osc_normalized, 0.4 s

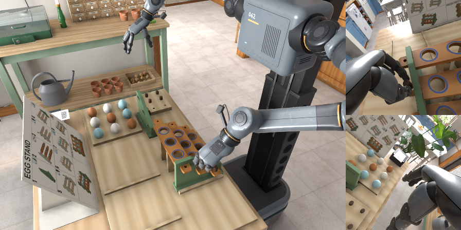R 470 -415 288, 0 0 -100, 100 0 0, 96, tips 17 -13 122, 29 106 123, 6 107 125, -18 107 121. L 501 213 132, -2 -28 -96, -98 -20 8, 2, tips 18 -34 123, 25 -60 124, 6 -45 63, -14 -43 56. Base. Camera 840 681 812, -34 -69 -63, -89 45 -2

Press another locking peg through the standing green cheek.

[0.000, 0.000, 0.000, 0.000, 0.000, 0.000, -1.00, 0.000, 0.000, 0.000, 0.000, 0.000, 0.000, 0.000, 0.000, 0.000, 0.000, 0.000, 0.000, 0.002, -0.005, -0.012, 0.000, 0.000, 0.000, 0.99, 0.000, 0.000, 0.000, 0.000, 0.000, 0.000, 0.000, 0.000, 0.000, 0.000, 0.000, 0.000, 0.000, 0.000, 0.000]
